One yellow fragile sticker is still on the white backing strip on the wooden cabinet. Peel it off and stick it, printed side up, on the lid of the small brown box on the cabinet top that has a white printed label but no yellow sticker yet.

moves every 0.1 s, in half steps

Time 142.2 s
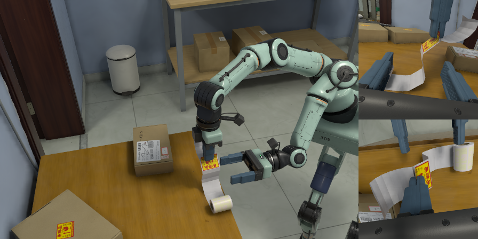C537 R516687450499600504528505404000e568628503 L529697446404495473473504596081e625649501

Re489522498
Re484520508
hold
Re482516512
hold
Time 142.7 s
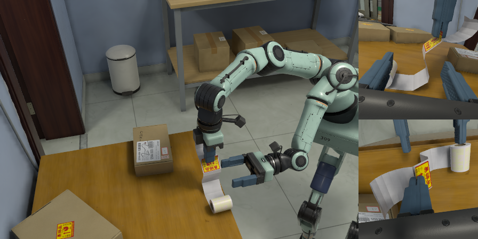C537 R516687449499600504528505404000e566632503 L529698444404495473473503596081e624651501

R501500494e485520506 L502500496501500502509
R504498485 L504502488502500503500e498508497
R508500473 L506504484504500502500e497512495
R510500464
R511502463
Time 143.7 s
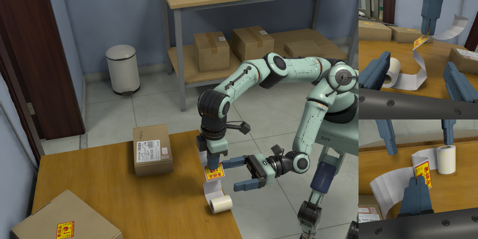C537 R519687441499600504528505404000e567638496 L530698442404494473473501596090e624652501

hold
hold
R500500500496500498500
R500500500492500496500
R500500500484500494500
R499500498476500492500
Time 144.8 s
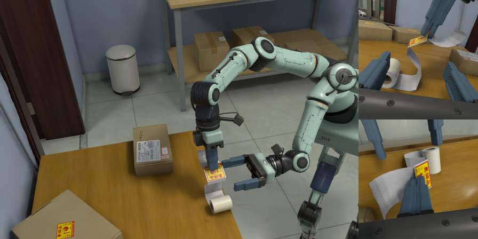C537 R519687441508596472526471408000e561633514 L530697442404495471471499596090e624652501

R501498497448500484500 L501476494517486500503
R501500497451500485500 L501472494520486501500
R499500496452500487500e478524578 L501472494522486500500
R501500497458500488500 L501474494519486499500
R501500497463500489500 L502480496516488499500
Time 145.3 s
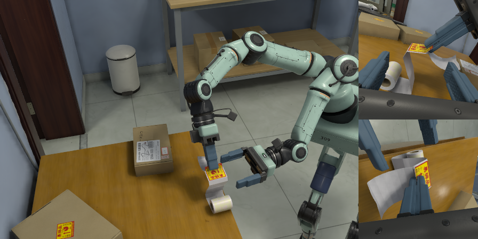C537 R519687440517581443523441423000e557635530 L530692441408499462462486592093e626645502

R500498500472500490500 L502486499
R499498498479500495500
R500500500488500496500
R500500500
hold
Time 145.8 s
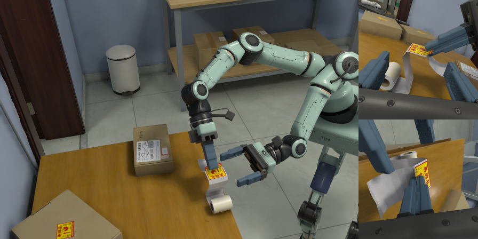C537 R519687440519573434520431430000e555638536 L530691441408500460460484590093e627642503

hold
hold
L491500497
L481500494
L469500490
L460500488
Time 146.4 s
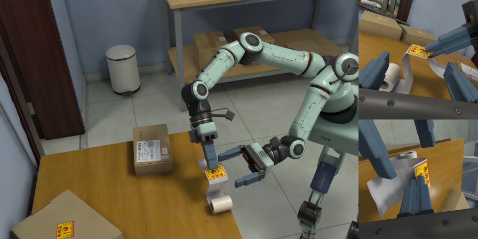C537 R519687440519573434520431430000e555638536 L528691440408501460460484590093e626643501

L455502487
L458504488497502499493
L467512491493506497500
L478520493489510498490
L489524495486512497500
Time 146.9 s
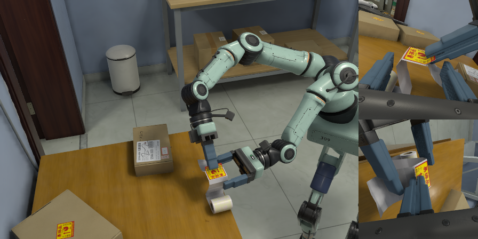C537 R519687440519573434520431430000e555638536 L521692438408500462462487592079e624649497

L498528497486512497490e492532491
L501528497486512497500e492540503
L501528497486512497488e493548512
L501530497488510496500e494554516
L501526502488510496487e496552519
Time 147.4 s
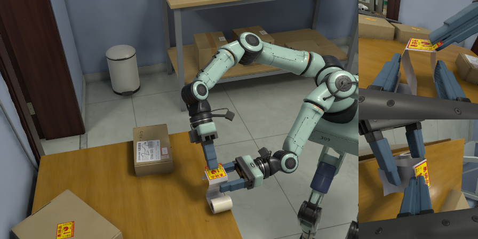C537 R519687440519573434520431430000e555638536 L520698437405499469470496595057e623657497

L499522506
L497518507493506497488
L497514507
L497510507497502499488
L498508508500500500500
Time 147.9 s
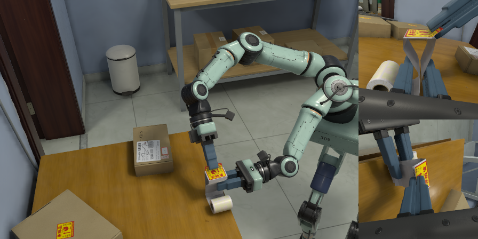C537 R519687440519573434520431430000e555638536 L520701438404499473473501596021e622662498

L498504508500500500493
hold
L499502506500500500494
hold
L499500506500500500497
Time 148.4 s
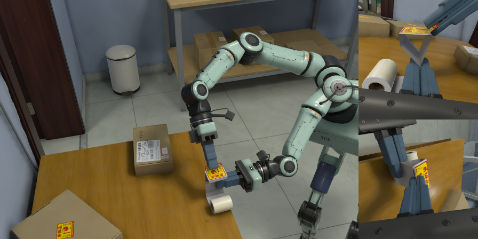C537 R519687440519573434520431430000e555638536 L520702439404499473473501596006e622663499

hold
hold
L500500500
hold
hold
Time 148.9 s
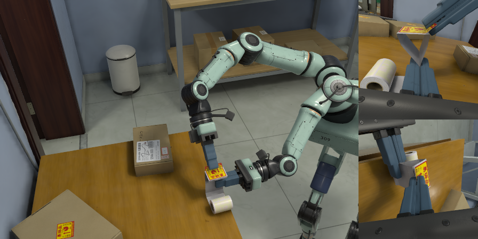C537 R519687440519573434520431430000e555638536 L520702440404499473473501596005e623663499

hold
hold
hold
hold
R500496500
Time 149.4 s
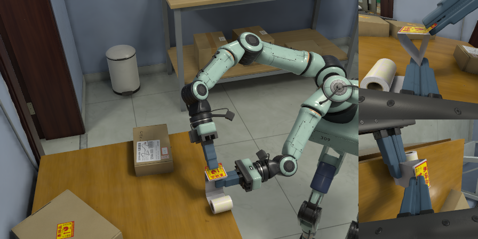C537 R519687440519573434520431430000e555638536 L520702440404499473473501596005e623663499

R500492500
R500488500
R501488497
R501488497
hold
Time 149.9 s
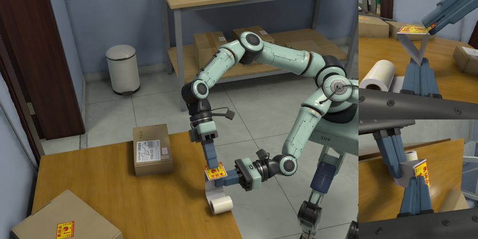C537 R519686440519573435520432430000e555637536 L519701440404498473473501596005e623662499

R500492500
hold
hold
hold
R500492500
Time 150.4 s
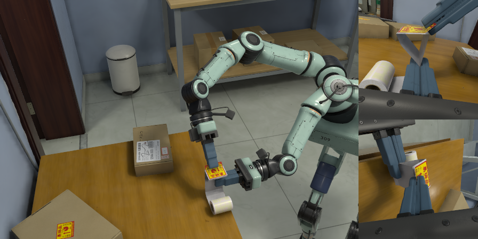C537 R519686440519573435521432430000e555637536 L519700440404498473473501596005e623662499

R500488500
R500486500
R500484500
hold
hold
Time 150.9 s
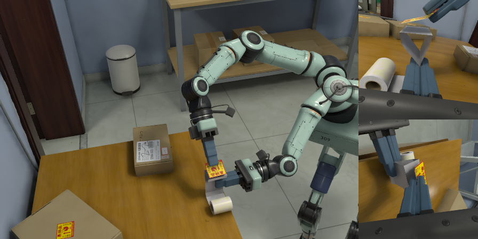C537 R519683439519573434521431430000e556636536 L520702440404499473473501596005e623663499

hold
hold
hold
hold
hold
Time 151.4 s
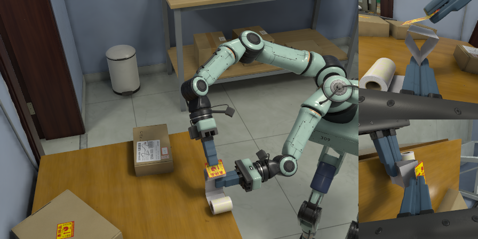C537 R519684440519573434520431430000e555637536 L520702440404499473473501596005e623663499

hold
hold
hold
R499488506
R494476516500502500500
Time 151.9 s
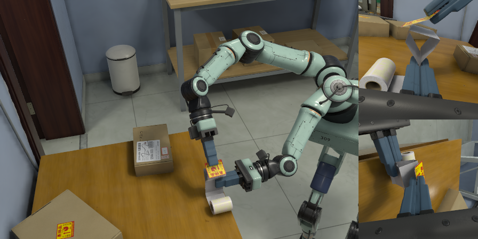C537 R519684440520573434520431430000e556636536 L520702440404499473473501596005e623663499

R480464535503514501500
R464464554504528499500
R450472568509544499500 L499500503494500499500
R438486576512556499500e533442545 L498502504485500496500
R433494579513564498500e538440537 L497504507474500494500
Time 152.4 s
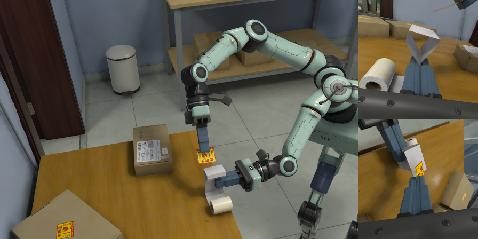C537 R512678450507575434505434425000e560628542 L520702440404499473473504596005e623663499

R431500583513568498500e540442526 L498506508466498492500
R429502584513568498500e540444516 L498508508463498491500
R430504586512568499500e539448507 L498508508460498491500
R430504586510568500500e536452500 L497506509457500490500
R430508586508570502500e533458495 L497506509459500489500
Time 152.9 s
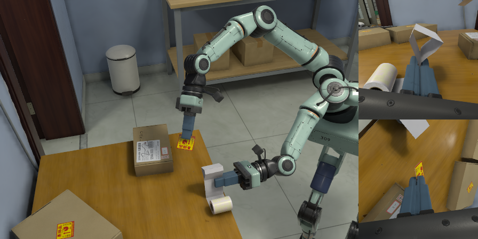C537 R498678466479581445469441425000e567617546 L519703441404498473473529592005e623668503

R430510589506570501500 L498506508463500491500
R432512588504570502500 L497504507471500493520
R430514589502570503500 L499504506481500496500
R434514584502566503500
R452510561499548503500 L500502500e501494497
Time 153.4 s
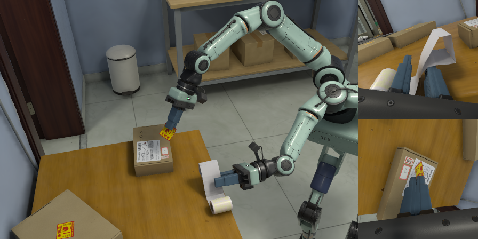C537 R484681484456582463438443446000e571612543 L519704443404497473475547585025e624672505

R473506535499528503500 Le498484489
R490504517 L502500499e496470483
R482506527499520503500 L511500502e498464489
R463512552499540503500 L526500506e502464506
R447520572498556504500 L547498512503500501500e504454517
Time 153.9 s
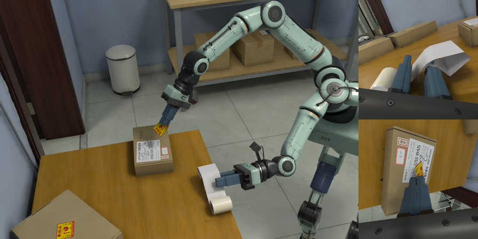C537 R479682491448581472430441459000e572611541 L520704443404497473475548584025e623667503

R440526579497562507500 L564496519504500502500e507440522
R446540570497554509500 L576482523512500507500e509418513
R455552555496544512500 L580468525522502511500e513412513
R469556536497528514500 L580454525530502516500e517416518
R481552518496514512500 L577446525537504519500e520428525
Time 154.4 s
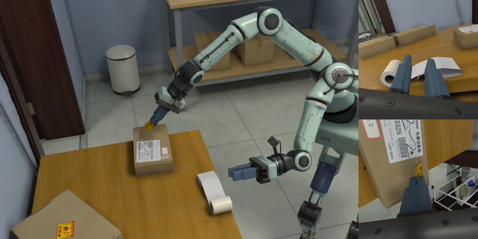C537 R469690504437577490424436486000e569615536 L534700447404495473473538588025e625653507

R490536507498506508500 L569448523534504518500
L557454517530502516500
L538468513521502513500
L521482505
hold
